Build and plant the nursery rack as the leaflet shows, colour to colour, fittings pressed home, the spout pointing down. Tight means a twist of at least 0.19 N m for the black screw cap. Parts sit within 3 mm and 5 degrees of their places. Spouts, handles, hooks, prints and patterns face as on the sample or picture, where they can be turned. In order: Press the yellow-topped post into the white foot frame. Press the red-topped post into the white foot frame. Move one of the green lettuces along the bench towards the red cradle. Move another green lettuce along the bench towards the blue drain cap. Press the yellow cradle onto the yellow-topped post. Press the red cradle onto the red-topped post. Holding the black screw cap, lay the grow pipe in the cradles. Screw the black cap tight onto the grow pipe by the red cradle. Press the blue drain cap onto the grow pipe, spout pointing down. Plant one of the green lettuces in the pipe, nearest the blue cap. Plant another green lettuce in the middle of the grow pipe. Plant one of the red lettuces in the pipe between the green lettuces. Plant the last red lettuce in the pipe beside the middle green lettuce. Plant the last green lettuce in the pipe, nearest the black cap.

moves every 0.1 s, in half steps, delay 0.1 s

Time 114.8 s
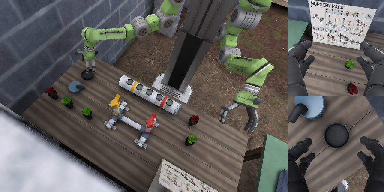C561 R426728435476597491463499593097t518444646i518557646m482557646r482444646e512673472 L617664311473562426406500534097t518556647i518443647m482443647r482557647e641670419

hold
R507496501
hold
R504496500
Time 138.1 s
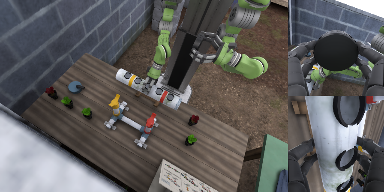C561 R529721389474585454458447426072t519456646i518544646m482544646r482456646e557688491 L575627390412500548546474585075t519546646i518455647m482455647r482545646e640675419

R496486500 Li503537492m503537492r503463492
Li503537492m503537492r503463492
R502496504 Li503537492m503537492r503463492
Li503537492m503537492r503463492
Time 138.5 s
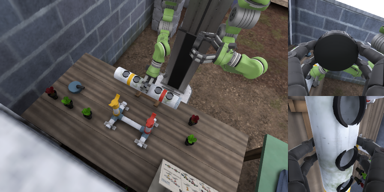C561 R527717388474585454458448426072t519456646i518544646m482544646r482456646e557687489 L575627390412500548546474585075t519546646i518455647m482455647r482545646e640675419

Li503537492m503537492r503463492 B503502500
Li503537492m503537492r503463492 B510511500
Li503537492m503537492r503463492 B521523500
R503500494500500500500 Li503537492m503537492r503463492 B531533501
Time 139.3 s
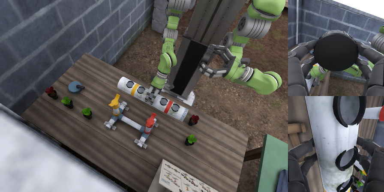C561 R535717365474585454458447426072t519456646i518544646m482544646r482456646e565687467 L583627367412500547545474585075t519546646i518455647m482455647r482545646e648675397

Li503537492m503537492r503463492 B522524501
Li503537492m503537492r503463492 B511512500
Li503537492m503537492r503463492
Li503537492m503537492r503463492
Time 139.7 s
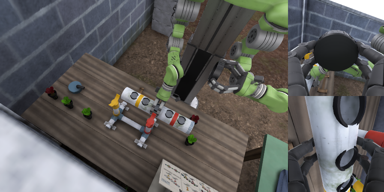C561 R540717350474585454458448426072t519456646i518544646m482544646r482456646e570687453 L588627352412500547545474585075t519546646i518455647m482455647r482545646e653675383

Li503537492m503537492r503463492
Li503537492m503537492r503463492
Li503537492m503537492r503463492
Li503537492m503537492r503463492
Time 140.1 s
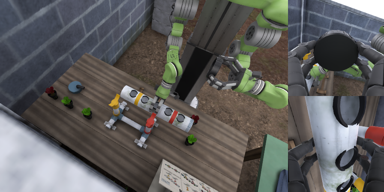C561 R539716353475585454458447426072t519456646i518544646m482544646r482456646e569687453 L587626355412501547545474585075t519546646i518455647m482455647r482545646e653675383

Li503537492m503537492r503463492
Lt499476497i503537492m503537492r503463492
Li503537492m503537492r503463492
Li503537492m503537492r503463492
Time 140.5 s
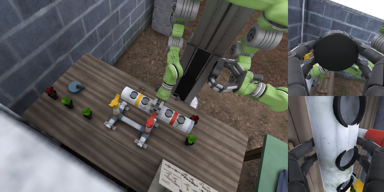C561 R540717351474585454458447426072t519456646i518544646m482544646r482456646e569687453 L588627353412500547545474585075t519546646i518455647m482455647r482545646e653675383

R500494504 L500502500i503537492m503537492r503463492
R502484508 L500508496504500498500i503537492m503537492r503463492
R503466514498500501500 L500516491511500494500i503537492m503537492r503463492
R502438521 L496530484518500491500i503537492m503537492r503463492
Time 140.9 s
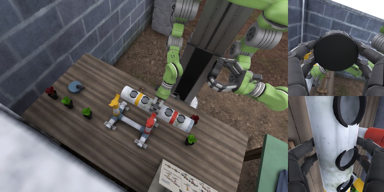C561 R540716353475585454458447426072t519456646i518544646m482544646r482456646e569687453 L587628353412501547545473585075t518546647i518455647m482455647r482545646e653676383

R495416525496500502500 L495542478523500488500i503537492m503537492r503463492
R482398517 L494552472527500483500i503537492m503537492r503463492
R468394503497500499500e489474458 L494558467531500481500i503537492m503537492r503463492
R451400485497500499500e477484431 L495560464533500480500i503537492m503537492r503463492
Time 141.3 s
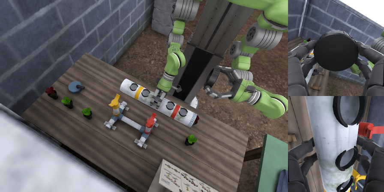C561 R538700356474584452459445427072t519456646i518544646m482544646r482456646e569682454 L586636348412501547542456579075t518546647i518455647m482455647r482545646e653677383

R434416469e468482419 L495560464534498482500i503537492m503537492r503463492
R422434455498500501500e460476417 L495560464534498482500i503537492m503537492r503463492
R417454447496500500500 L495560464531500481500i503537492m503537492r503463492
R420478447 L494558467531500481500i503537492m503537492r503463492
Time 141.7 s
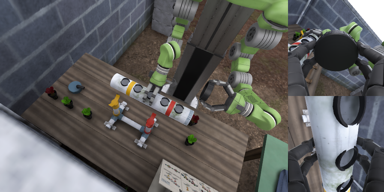C561 R528684352474583451459445428072t519456646i518544646m482544646r482456646e563678438 L585647341412501547536435567075t518546647i518455647m482455647r482545646e652678381

R430494453496502500500 L493556470531498481500i503537492m503537492r503463492
R451504467 L493556470533498480500i503537492m503537492r503463492
R472504481 L492558468533500480500i503537492m503537492r503463492
R490502494 L494558467532500483500i503537492m503537492r503463492
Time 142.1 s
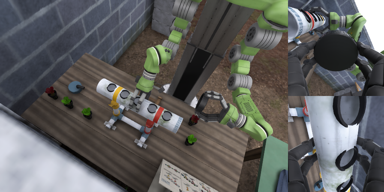C561 R511681340475583450458444429072t519456646i518544646m482544646r482456646e556674427 L583661333412501547524415547075t518546647i518455647m482455647r482545646e652679377

L496558466532498483500i503537492m503537492r503463492
L496558466531498481500i503537492m503537492r503463492
L496558466531498481500i503537492m503537492r503463492
L496560466533498480500i504537492m503537492r503463492
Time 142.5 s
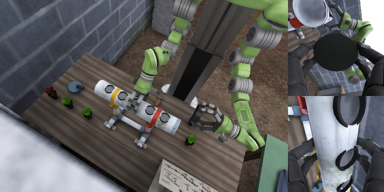C561 R509682339474582449458443429072t519456646i518544646m482544646r482456646e555675427 L582674325412501548513404526075t518546647i518455647m482455647r482545646e650679371

L496560466533500480500i504537492m504537492r504463492
L493558465531500481500i504537492m504537492r504463492
L488554468531500481500i504537492m504537492r504463492
L483552473530498480500i504537492m504537492r504463492
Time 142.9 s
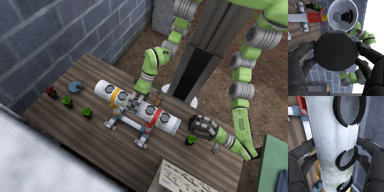C561 R509682339474582449458443429072t519456646i518544646m482544646r482456646e555675427 L580687317413501549500400502075t518546647i518455647m482455647r482545646e649678363

L478550476530498480500i504537492m504537492r504463492
L475544479528500481500i504537492m504537492r504463492
L475534484523500483500i504537492m504537492r504463492
L482524492516498487500i504537492m504537492r504463492
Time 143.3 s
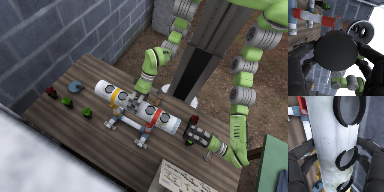C561 R509682339474582449458443429072t519456646i518544646m482544646r482456646e555675427 L576698311413502549486403479075t518546647i518455647m482455647r482545646e646675353

L491514496510498493500i504537492m504537492r504463492
Li504537492m504537492r504463492
Li504537492m504537492r504463492
L500498504i504537492m504537492r504463492
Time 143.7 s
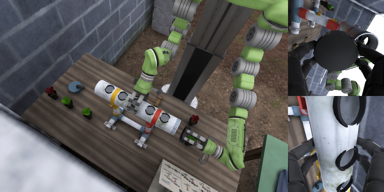C561 R509682339474582449458443429072t519456646i518544646m482544646r482456646e555675427 L573702309413503549481406471075t518546647i518455647m482455647r482545646e644673350

Li504537492m504537492r504463492
Li504537492m504537492r504463492
Li504537492m504537492r504463492
R501496502 Li504537492m504537492r504463492
Li504537492m504537492r504463492
R504496503 Li504537492m504537492r504463492
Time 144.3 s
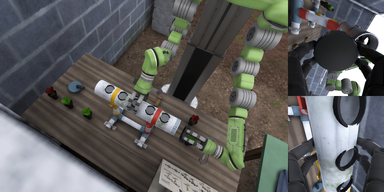C561 R509682339474582449458443429072t519456646i518544646m482544646r482456646e555675427 L573702309413503549481406471075t518546647i518455647m482455647r482545646e644674350

Li504537492m504537492r504463492
Li504537492m504537492r504463492
Li504537492m504537492r504463492
R494498506 Li504537492m504537492r504463492
R488502511497500499500 Li504537492m504537492r504463492
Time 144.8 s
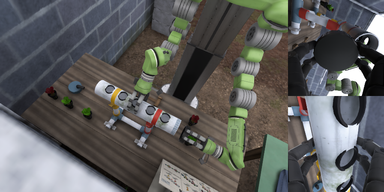C561 R510682338474582449458443429072t519456646i518544646m482544646r482456646e555675427 L573702309413503549481406471075t518546647i518455647m482455647r482545646e644674350

R482512514 Li504537492m504537492r504463492
R477522517496502502500 Li504537492m504537492r504463492
R481530515 Li504537492m504537492r504463492
R493534508 Li504537492m504537492r504463492
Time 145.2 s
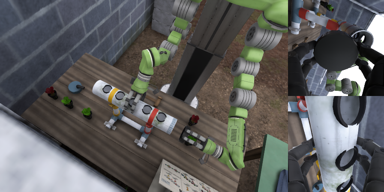C561 R505686341473581448458442431072t519456646i518544646m482544646r482456646e555677429 L573702309413503549481406471075t518546647i518455647m482455647r482545646e644674350

R500530504500500500500 Li504537492m504537492r504463492
R502524504 Li504537492m504537492r504463492
R502516504 Li504537492m504537492r504463492
R501510502 Li504537492m504537492r504463492
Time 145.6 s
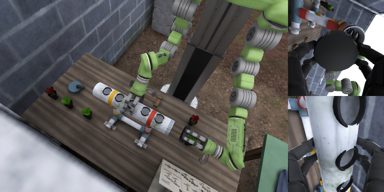C561 R505692341473581448458442431072t519456646i518544646m482544646r482456646e555680431 L573702309413503549481406471075t518546647i518455647m482455647r482545646e644674350

R501504502 Li504537492m504537492r504463492
Li504537492m504537492r504463492
Li504537492m504537492r504463492
Li504537492m504537492r504463492
Li504537492m504537492r504463492
L496494502i504537492m504537492r504463492
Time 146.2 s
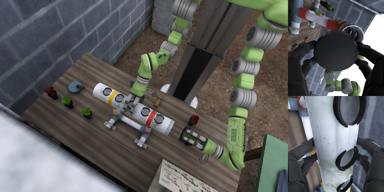C561 R505693341473581448458441431072t519456646i518544646m482544646r482456646e556681432 L573702310413503549481406471075t518546647i518455647m482455647r482545646e644673350

L488488502i504537492m504537492r504463492
L478478501i504537492m504537492r504463492
L469470501i504537492m504537492r504463492
L464464501i504537492m504537492r504463492
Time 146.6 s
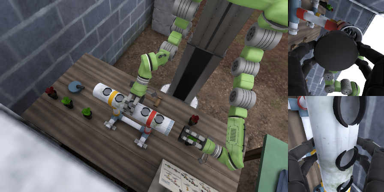C561 R505693341473581448458441431072t519456646i518544646m482544646r482456646e556681432 L571700309413503549480406471075t518546647i518455647m482455647r482545646e643673350

L461464503i504537492m504537492r504463492
L458468506i504537492m504537492r504463492
L458476511i504537492m504537492r504463492
L466486513i504537492m504537492r504463492
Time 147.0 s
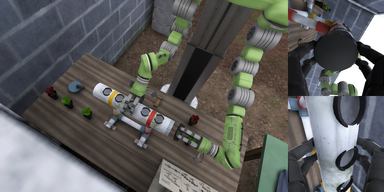C561 R505693341473581448458441431072t519456646i518544646m482544646r482456646e556681432 L562693310413503549480406472075t518546647i518455647m482455647r482545646e639671350

L478496514i504537492m504537492r504463492
Rt500538491i501442476m501442476r501560476 L484500513i504537492m504537492r504463492
L485498510i504537492m504537492r504463492
L485498510i504537492m504537492r504463492
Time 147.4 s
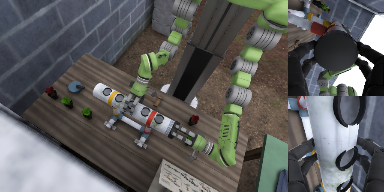C561 R505693341473581448458441431072t519456646i518544646m482544646r482456646e556681432 L557692312413503549480406471075t518546647i518455647m482455647r482545646e637671352

L482500512i504537492m504537492r504463492
L483498511i504537492m504537492r504463492
L490498507i504537492m504537492r504463492
L496500505i504537492m504536492r504464492
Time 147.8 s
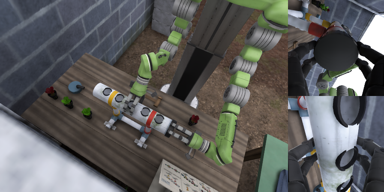C561 R505693341473581448458441431072t519456646i518544646m482544646r482456646e556681432 L553692314413503549481406471075t518546647i518455647m482455647r482545646e635672353

Li504537492m504536492r504464492
Li504537492m504537492r504464492
Li504537492m504537492r504464492
Li504537492m504536492r504464492
L496500505482502509500i504537492m504536492r504464492
L496500505456502523500i504537492m504536492r504464492
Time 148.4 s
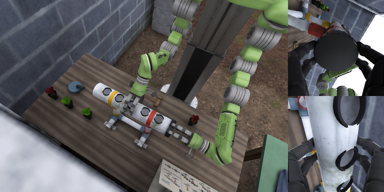C561 R505693341473581448458441431072t519456646i518544646m482544646r482456646e556681432 L553692314413503549481406471075t518546647i518455647m482455647r482545646e635672353

L496500505430502539500i504537492m504537492r504464492
L497500506414504550500i504537492m504537492r504464492
L497498506405504555500i504537492m504536492r504464492
L496498505400504555500i504537492m504536492r504464492
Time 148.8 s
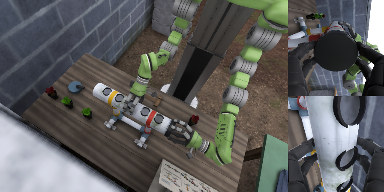C561 R504693341473581448458441431072t519456646i518544646m482544646r482456646e556681432 L553692314413503550510403523075t518546647i518455646m482455647r482545646e635675353

L496498505399504556500i504537492m504536492r504464492
L497498506399504558500i504537492m504536492r504464492
L497498506399504558500i504537492m504536492r504464492
L497498504401504557500i504537492m504536492r504464492
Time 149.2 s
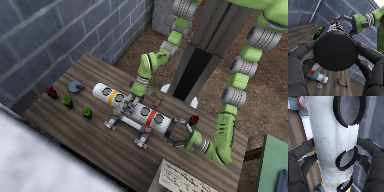C561 R504693341473581448458441431072t519456646i518544646m482544646r482456646e556681432 L553692314413503549542453577075t518546647i518455646m482455647r482545646e635678354

L497498504401504557500i504537492m504536492r504464492
L496498505399504558500i504537492m504536492r504464492
L497498506399504558500i504537492m504536492r504464492
L498498505399504558500i504537492m504536492r504464492
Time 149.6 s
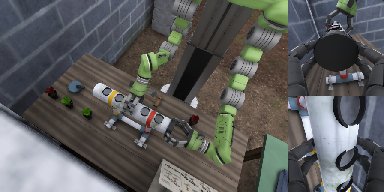C561 R504693341473581448458441431072t519456646i518544646m482544646r482456646e556681432 L552692314413503550548532582075t518546646i518455647m482455647r482545646e635681354

L498498505401504557500i504537492m504536492r504464492
L496498505401504557500i504537492m504536492r504464492
L496498505401504557500i504537492m504536492r504464492
L498500505399504558500i504537492m504537492r504464492
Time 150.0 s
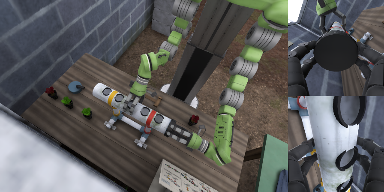C561 R504693341473581448458441431072t519456646i518544646m482544646r482456646e556681432 L552692314413503550527586542075t518546646i518455647m482455647r482545646e635683354

L498500505399504558500i504537492m504536492r504464492
L498500505401504557500i504537492m504536492r504464492
L498500505401504557500i504537492m504536492r504464492
L498500505399504558500i504537492m504536492r504464492
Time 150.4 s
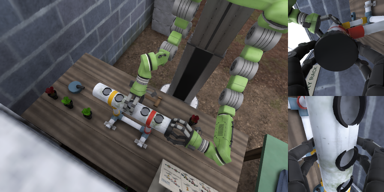C561 R504693341473581448458441431072t519456646i518544646m482544646r482456646e556681432 L552692314413504550489596474075t518546646i518455647m482455647r482545646e635684354

L498500505399504558500i504537492m504536492r504464492
L497500504401504557500i504537492m504536492r504464492
L497500504403504556500i504537492m504536492r504464492
L498500505405504555500i504537492m504536492r504464492
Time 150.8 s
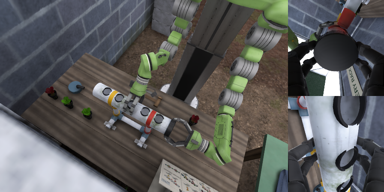C561 R504693341473581448458441431072t519456646i518544646m482544646r482456646e556681432 L552691314413503549455535418075t518546646i518455646m482455647r482545646e635685355

L498500505416504547500i504537492m504536492r504464492
L497500504430504539500i504537492m504536492r504464492
L497500504455502526500i504537492m504536492r504464492
Li504537492m504536492r504464492
